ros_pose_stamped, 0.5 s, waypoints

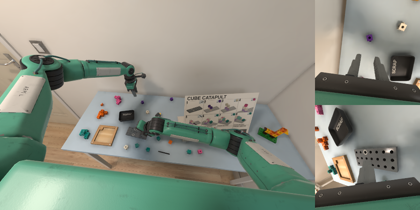R 454 162 834, 22 58 -78, -11 -78 -61, 0. L 721 239 894, 4 -9 -99, -100 -4 -4, 32. Base. Head 6 50. Camera 133 9 1488, 64 7 -77, 11 -99 0
right_pose: {position: {x: 0.4535, y: 0.1616, z: 0.8337}, orientation: {x: -0.940, y: 0.089, z: -0.087, w: 0.318}}
right_gripper: {position: 0.0000}
left_pose: {position: {x: 0.7213, y: 0.2386, z: 0.8937}, orientation: {x: 0.721, y: -0.691, z: 0.047, w: 0.018}}
left_gripper: {position: 0.0317}
base: {forward: 0.0000, left: 0.0000, turn_left: 0.000}
head: {pan: 0.108, tilt: 0.873}

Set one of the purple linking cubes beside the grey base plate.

right_pose: {position: {x: 0.4539, y: 0.1614, z: 0.8337}, orientation: {x: -0.940, y: 0.089, z: -0.087, w: 0.318}}
left_pose: {position: {x: 0.7287, y: 0.1982, z: 0.8335}, orientation: {x: 0.844, y: -0.536, z: 0.003, w: -0.002}}
